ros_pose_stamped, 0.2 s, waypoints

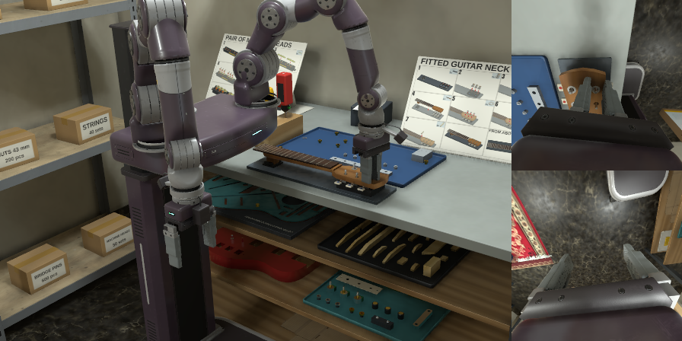R 301 -338 86, 0 0 -100, 0 100 0, 94. L 391 253 63, 0 0 -100, -22 -97 0, 21. Base. Camera 1188 -1164 767, -60 70 -39, 77 63 -5
right_pose: {position: {x: 0.3006, y: -0.3379, z: 0.0863}, orientation: {x: 0.000, y: -1.000, z: -0.001, w: 0.001}}
right_gripper: {position: 0.0940}
left_pose: {position: {x: 0.3914, y: 0.2534, z: 0.0633}, orientation: {x: -0.994, y: 0.113, z: -0.001, w: 0.001}}
left_gripper: {position: 0.0214}
base: {forward: 0.0000, left: 0.0000, turn_left: 0.000}

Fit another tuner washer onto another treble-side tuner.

right_pose: {position: {x: 0.3008, y: -0.3377, z: 0.0863}, orientation: {x: 0.000, y: -1.000, z: 0.000, w: 0.000}}
left_pose: {position: {x: 0.3910, y: 0.2535, z: 0.0896}, orientation: {x: -0.994, y: 0.112, z: -0.001, w: 0.002}}
